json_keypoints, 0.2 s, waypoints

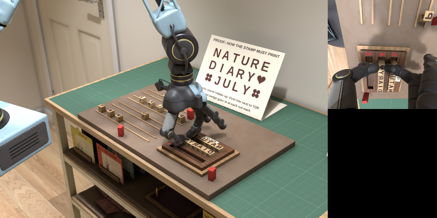R 476 -308 50, 4 -2 -100, 96 -29 4, 10, tips 0 -20 158, 30 113 166, 0 14 160, -30 114 166. Camera -443 -854 695, 74 49 -46, 53 -84 -5
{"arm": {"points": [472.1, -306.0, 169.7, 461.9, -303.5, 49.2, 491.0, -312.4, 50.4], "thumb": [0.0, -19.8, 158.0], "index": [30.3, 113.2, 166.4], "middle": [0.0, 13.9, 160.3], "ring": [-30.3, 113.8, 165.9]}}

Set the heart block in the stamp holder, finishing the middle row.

{"arm": {"points": [472.3, -306.2, 169.4, 467.0, -305.2, 49.1, 486.1, -311.0, 49.8], "thumb": [0.0, -17.9, 157.1], "index": [30.3, 113.1, 166.5], "middle": [0.0, 11.2, 159.2], "ring": [-30.3, 114.4, 165.5]}}
